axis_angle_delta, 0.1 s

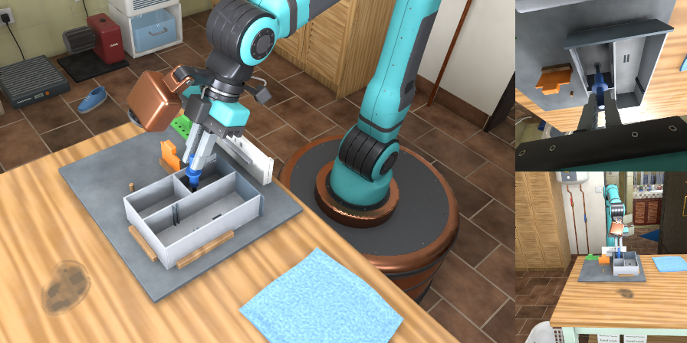R 674 129 111, 43 8 -90, -20 98 -1, 12. Camera 920 652 659, -42 -58 -70, -84 53 6

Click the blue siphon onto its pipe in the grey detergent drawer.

position: 0.0 0.0 -1.4; gripper: 0.0
